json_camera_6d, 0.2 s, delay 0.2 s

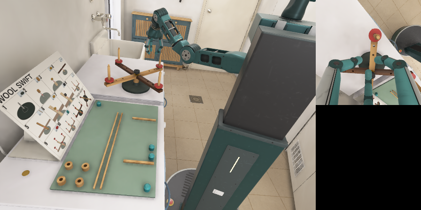R -37 -343 1170, -14 77 62, 27 63 -73, 35, tips 0 -26 152, 22 13 152, -22 13 152. Base. Camera 621, 12 -80 -58
{"arm": {"position": [-0.037, -0.343, 1.170], "rotation": [0.953, -0.061, 0.296, 0.266, 0.633, -0.727], "gripper": 0.035, "thumb": [0.000, -0.026, 0.152], "index": [0.022, 0.013, 0.152], "middle": [-0.022, 0.013, 0.152]}, "base": [0.000, 0.000, 0.000]}

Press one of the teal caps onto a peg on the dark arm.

{"arm": {"position": [-0.036, -0.344, 1.170], "rotation": [0.953, -0.058, 0.297, 0.266, 0.633, -0.727], "gripper": 0.026, "thumb": [0.000, -0.024, 0.151], "index": [0.019, 0.011, 0.151], "middle": [-0.018, 0.011, 0.151]}, "base": [0.000, 0.000, 0.000]}
